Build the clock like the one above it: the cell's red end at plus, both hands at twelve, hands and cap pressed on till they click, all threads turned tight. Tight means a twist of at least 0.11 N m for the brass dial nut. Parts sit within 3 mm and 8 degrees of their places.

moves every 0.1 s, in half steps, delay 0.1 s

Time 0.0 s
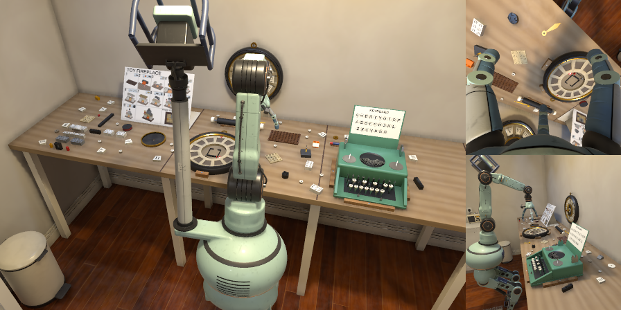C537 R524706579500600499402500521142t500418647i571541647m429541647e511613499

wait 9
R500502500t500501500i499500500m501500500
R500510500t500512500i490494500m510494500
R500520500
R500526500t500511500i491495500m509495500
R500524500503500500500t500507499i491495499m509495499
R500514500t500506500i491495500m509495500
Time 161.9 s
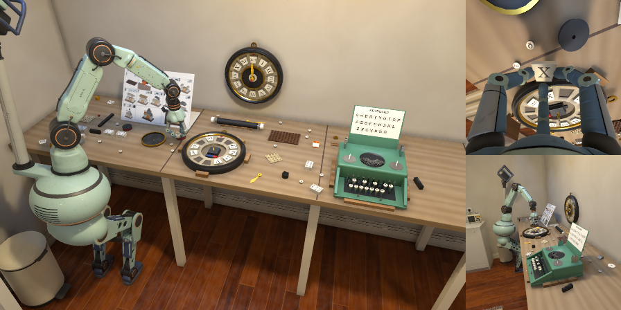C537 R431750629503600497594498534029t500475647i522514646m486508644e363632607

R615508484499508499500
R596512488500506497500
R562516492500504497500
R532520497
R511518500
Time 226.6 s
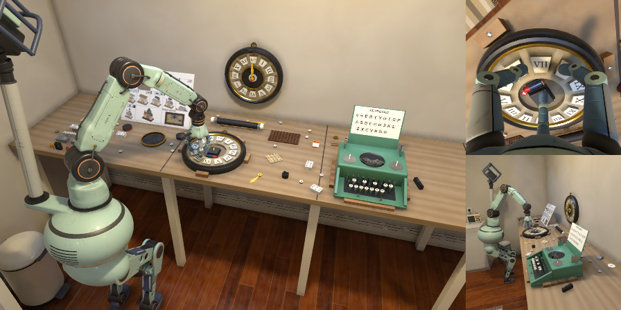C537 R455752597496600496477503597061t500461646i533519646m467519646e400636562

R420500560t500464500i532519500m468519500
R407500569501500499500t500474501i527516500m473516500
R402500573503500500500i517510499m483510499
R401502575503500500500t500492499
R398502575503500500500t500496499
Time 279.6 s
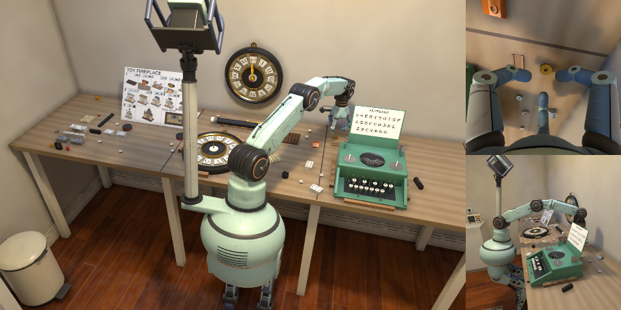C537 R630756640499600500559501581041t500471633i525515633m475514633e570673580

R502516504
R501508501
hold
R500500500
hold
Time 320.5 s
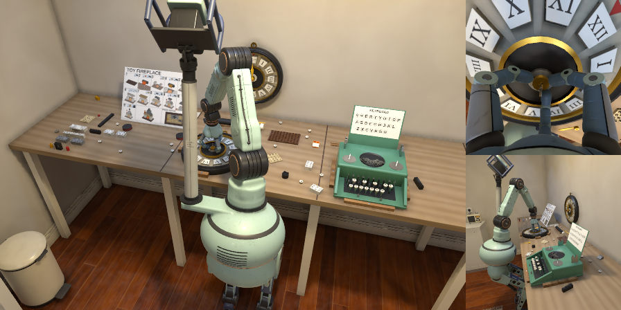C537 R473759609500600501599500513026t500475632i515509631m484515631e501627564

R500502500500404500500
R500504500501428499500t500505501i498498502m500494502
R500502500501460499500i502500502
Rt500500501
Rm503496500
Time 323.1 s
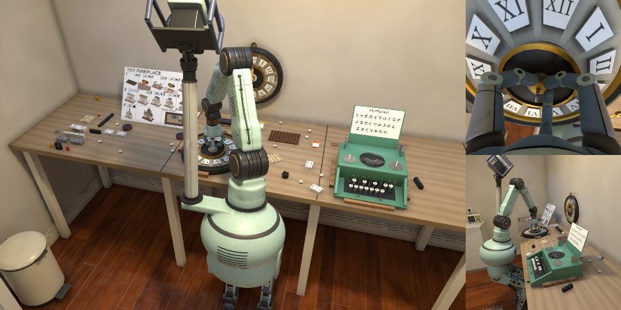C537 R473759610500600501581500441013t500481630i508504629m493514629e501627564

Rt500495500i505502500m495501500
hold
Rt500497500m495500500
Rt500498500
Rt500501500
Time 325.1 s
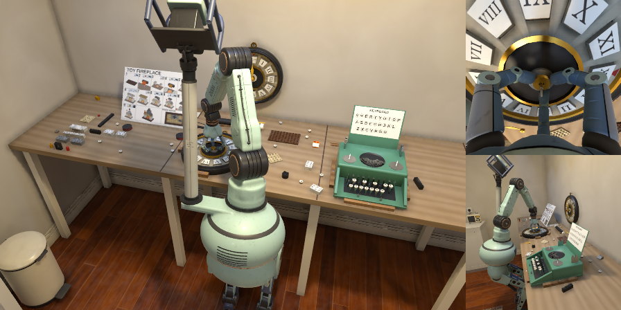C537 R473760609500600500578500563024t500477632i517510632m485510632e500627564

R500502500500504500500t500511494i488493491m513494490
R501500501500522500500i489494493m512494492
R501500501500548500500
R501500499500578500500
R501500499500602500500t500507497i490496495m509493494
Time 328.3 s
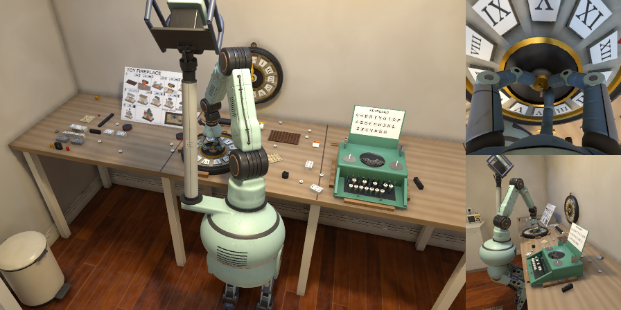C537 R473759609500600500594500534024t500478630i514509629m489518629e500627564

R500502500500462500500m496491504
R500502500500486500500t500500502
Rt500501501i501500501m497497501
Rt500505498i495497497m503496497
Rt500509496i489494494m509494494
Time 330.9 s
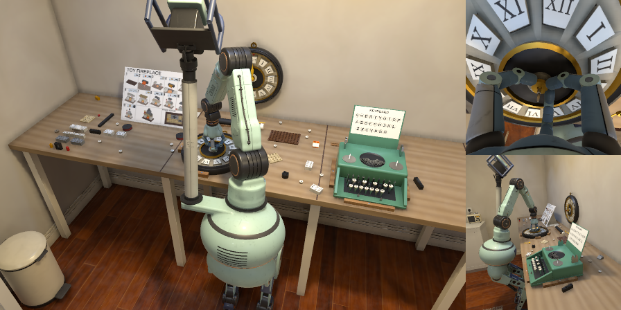C537 R473760610500600501581500441018t500480630i509509628m492517629e500627565

Rt500493502i510504503m486498503
R499500499t500497502i509502504m487496503
Rt500500502m493496503
Rt500497502i499498500m501495500
Rt500501499i492495496m509494496
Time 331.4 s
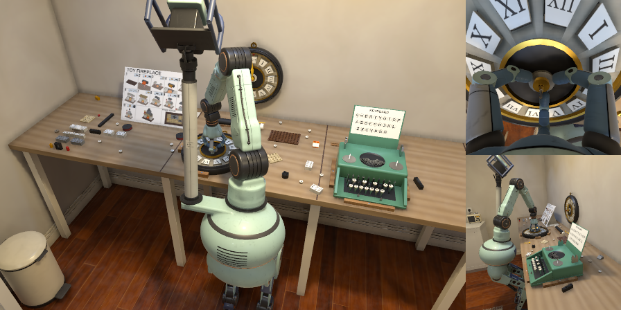C537 R473760609501600500581500441035t500473633i520513632m478514631e500628565

Rt500502500i501500501m499500502
Rm497502502
R500498500t500502500m494503503
R500496500i504502501m495502502
Rt500501499m496502502
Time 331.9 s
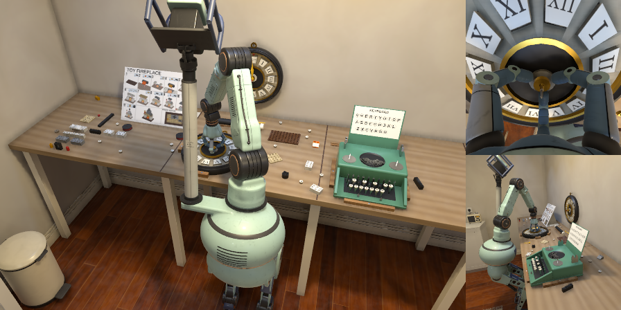C537 R473760609501600500581500441033t500474633i520512632m479512632e500627564

Rt500501499m498501501
Rm500500501
Rm501500500
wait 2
R500500500500480500500t500499501
R500500500500456500500
R500500500500430500500
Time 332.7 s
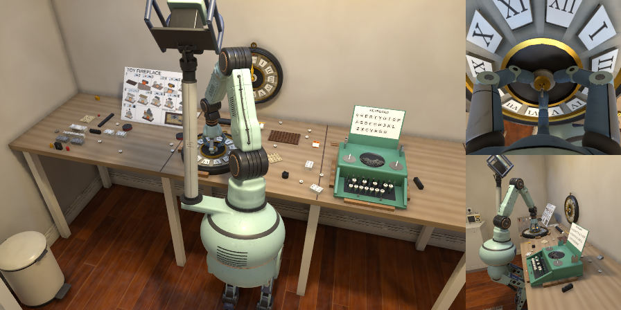C537 R473759609500600500584500446035t500475632i523513633m478513633e500627564

R500500500500410500500
R499500499500400500500
R497500500500402500500
R497500500500412500500
R499502501500428500500
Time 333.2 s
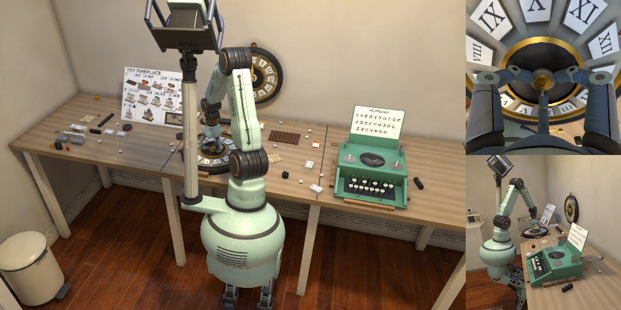C537 R473759609500600500597500523035t500474633i523513633m478513633e500627564

R500504500500456500500
R500506500500482500500t500505500i496498500m504497500
hold
R500504500i496498500
Rt500503500i499500500m504498501
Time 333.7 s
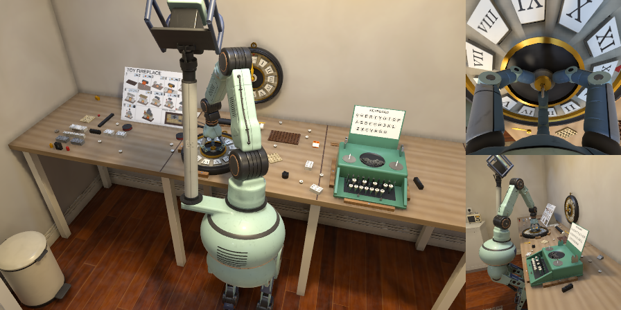C537 R472760609499600500583500556029t500478632i520512633m480511632e500628565

Rm504498501
Rt500500501i500500499
Rt500500499i496498498m502499499
Rt500502498i493496496m504498497
Rt500504497i490494495m507497496
Rm507497496
hold
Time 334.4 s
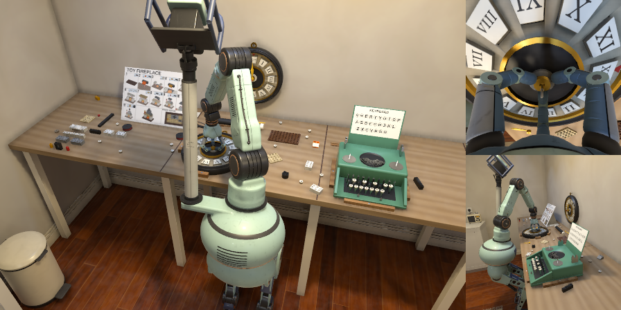C537 R472760609499600500583500556024t500480632i519511632m483509631e500628565

hold
R500502497500510500500t500505497i490494494m509496495
R500502497500522500500t500506497i489494494
R501502499500538500500m509495495
R500502500500550500500i493497497m507495496
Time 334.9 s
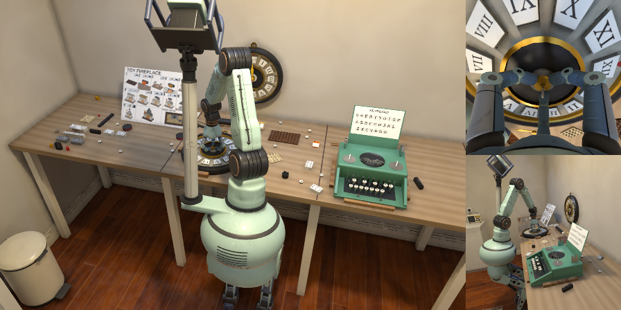C537 R472760609499600501588500547021t500481631i516508631m485510631e500627565

R500502500499558501500m506494496
R500500500499564501500t500506498i492497496m506492496
R499500501500566500500t500506497i491497495m505491495
R499502501500562500500
R499502501500548500500m504488495
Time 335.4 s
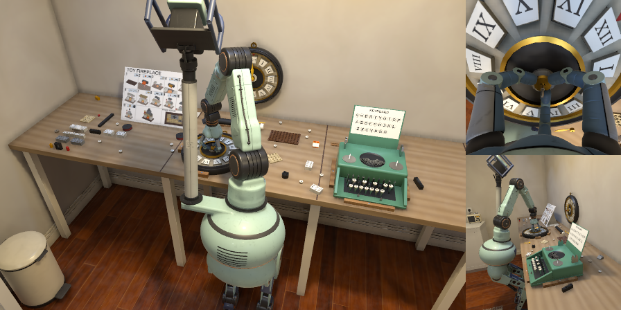C537 R473760609499600500599501488020t500480631i516507631m488513631e500627565

R500502500500532500500
R499502499500518500500t500507497i493499497m503485495
hold
Ri493500497m502484495
hold
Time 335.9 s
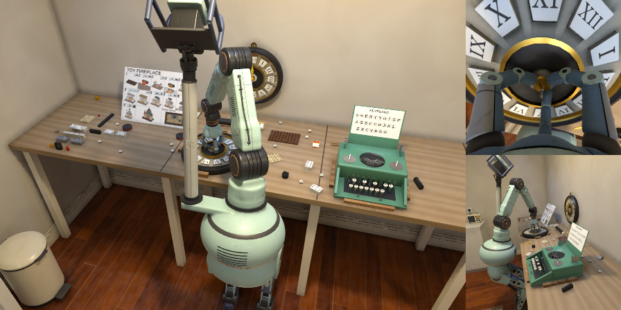C537 R473760609499600500596501472020t500480632i515506630m488513631e500627565

Rt500509495i491500495m504482492
R499502499499502499500t500511494i487497492m511486490
R500502500500506500500i486496491m513489489
R500502500500516500500m514490490
R500502500500526500500t500510494
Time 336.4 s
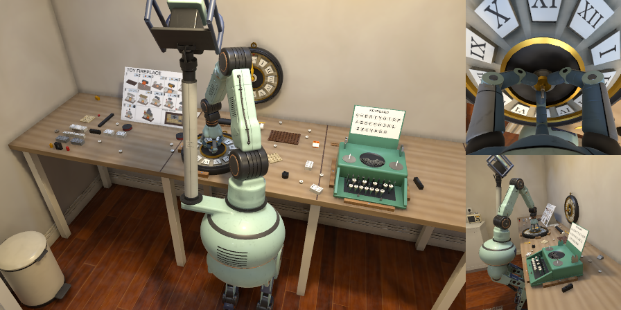C537 R472760609499600500595501469019t500482631i516506630m482505631e500628565

R499502499500532500500
R500502500500536500500i485498492
R500502500500536500500
R500502500500532500500
R500502500500526500500i483501492m512486490
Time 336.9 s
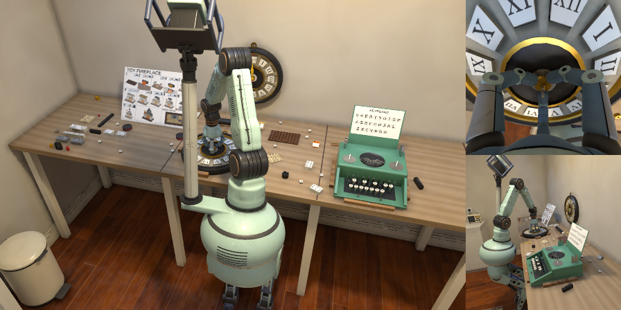C537 R472760609500600500582500443019t500482631i517503630m484509631e500628565

R500502500500522500500
hold
R500502500500506500500i483503492m512485489
hold
hold
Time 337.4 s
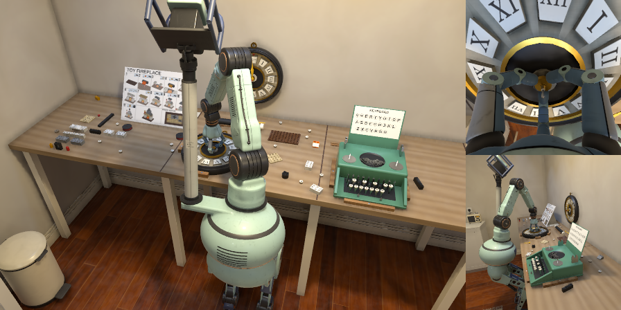C537 R472760609500600500575500433020t500482631i518503630m484509631e500628565

Ri482504492m511484489
R500500500
hold
hold
Rt500506497i481501491m516495491
Rt500504498i483499490m514502494
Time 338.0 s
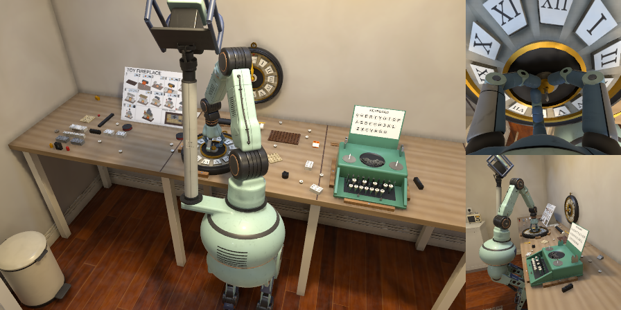C537 R472760610500600500574500433015t500488628i515508630m484494627e500628565

Rt500502499m512505496
Ri484497491m512506496
Rm513507496
Ri484496491m513508496
Rt500501500i491498496m507504499
Rt500500499i499500500m501500500
Rt500498500i501501500m498500500
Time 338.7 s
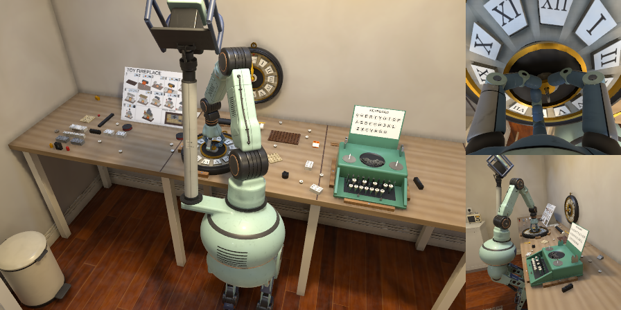C537 R472760610500600500574500433013t500488628i516507630m485495627e500628565

Rt500496500i502503500m496502500
Rt500490502i507506501m490509502
Rt500487504i508508502m490515504
Rt500486504i509508502m489516504
Rt500493503i504504502m496513504
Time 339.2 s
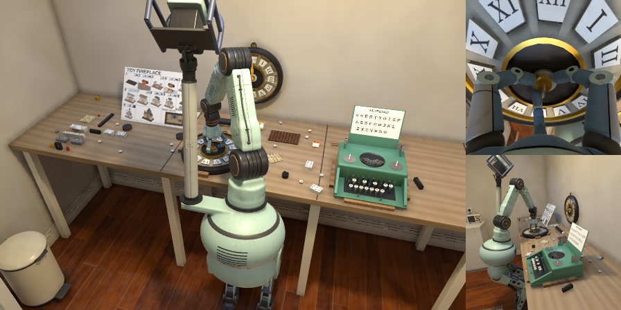C537 R472760609500600500574500433036t500474631i524514631m475506630e500628565

Rt500499501i500501502m501507502
Ri497498500m502503502
Ri497498500m503502501
Rm502501500
hold
hold
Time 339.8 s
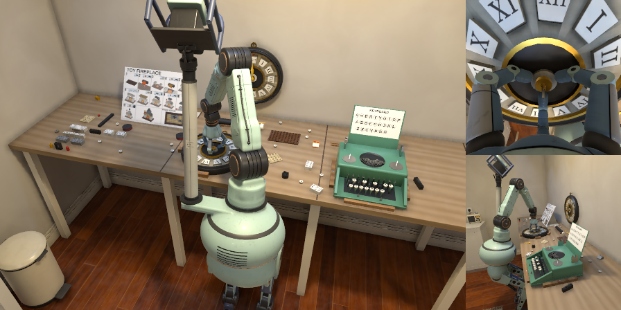C537 R472760609500600500574500433038t500473632i524514632m476514633e500628565

R500498500
R500492500
R500486500500494500500
R500480500500486500500
R500474500500466500500
R500472500501438499500
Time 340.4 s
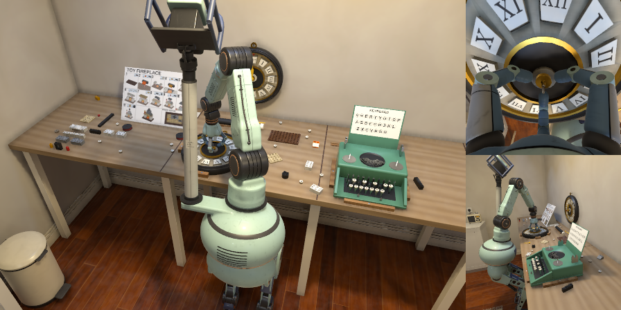C537 R472757609500600500577500437038t500473632i523514632m477514633e501626563

R500472500501418499500
R500470500500408500500
R500470500500406500500
R500470500501404499500
R500474500501414499500
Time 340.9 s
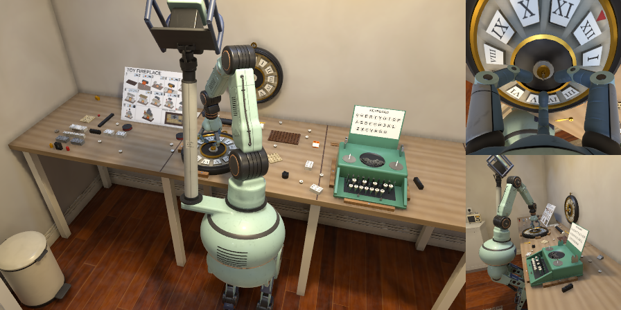C537 R472749609499600500600501505038t500473632i523514632m477514633e503623557

R500478500500434500500
R500488500500458500500
hold
R500500500499496499500
hold
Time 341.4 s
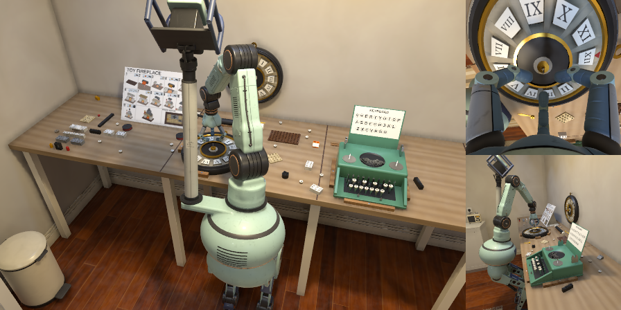C537 R472745609499600501584500554038t500473632i523514632m477514633e505622555

hold
hold
Rt500498502i501501502m499500502
Rt500488509i511506509m490506509
Rt500468516i527516516m472515516
Rt500454513i537521513m463521513
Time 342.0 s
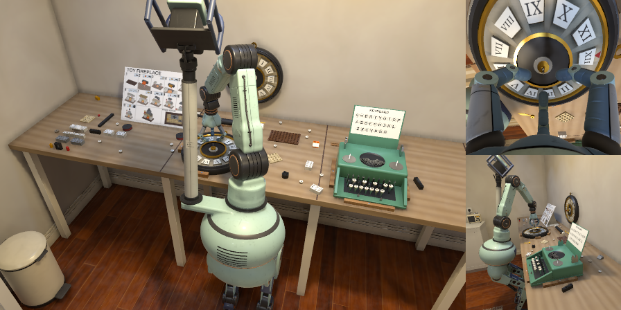C537 R472745609500600500584500554060t500461642i533519642m467519642e504622555

Rt500460506i534519506m466519506
Rt500473499i525514499m475514499
hold
hold
hold
